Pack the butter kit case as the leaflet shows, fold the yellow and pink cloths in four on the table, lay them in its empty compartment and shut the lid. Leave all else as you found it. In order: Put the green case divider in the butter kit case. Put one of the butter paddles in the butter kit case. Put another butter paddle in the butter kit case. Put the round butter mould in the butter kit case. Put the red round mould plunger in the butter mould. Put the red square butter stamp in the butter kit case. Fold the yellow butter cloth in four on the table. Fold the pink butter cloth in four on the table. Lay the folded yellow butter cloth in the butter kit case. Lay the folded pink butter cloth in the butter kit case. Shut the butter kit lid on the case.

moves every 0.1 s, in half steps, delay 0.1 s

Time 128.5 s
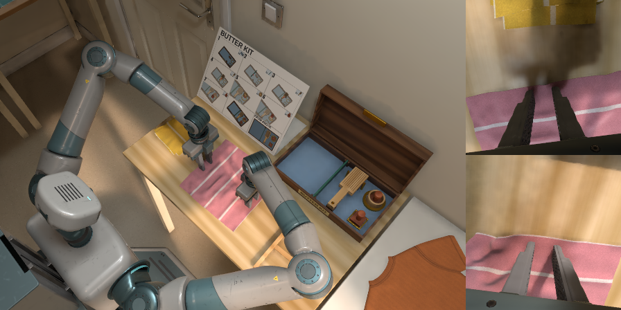C559 R509810391496600504434500425028e541739309 L468810428504600497567500575025e394713465

L497504500499500499497
R499504501500500500497
L500504500499500499497
R500504500500500500497
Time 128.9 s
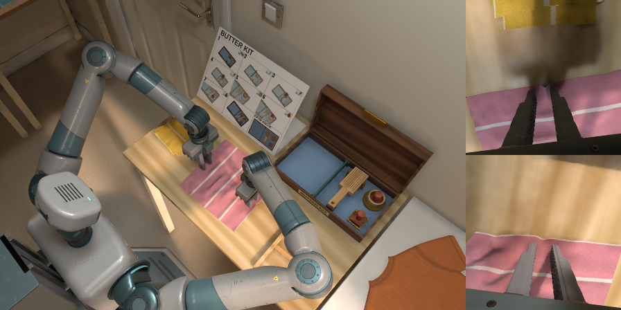C559 R509810391496600503434500425023e541739309 L468810428504600497567500575020e394713465

L500504500500500500497
R499504499500500500497
L497504500500500500497
R499504499501500501497
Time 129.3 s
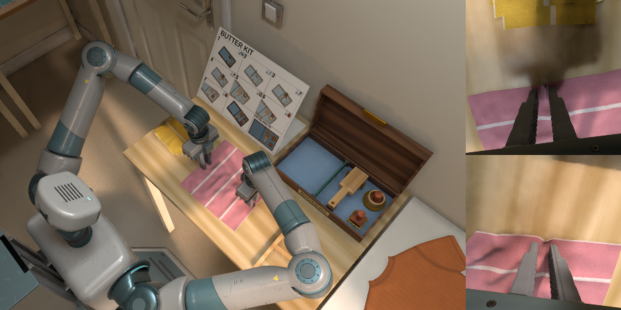C559 R509810391496600503434500425017e541739309 L468810428504600497567500575014e394713465

L497504500500500500497
R497504500500500500497
L499504499500500500497
R497504500500500500497
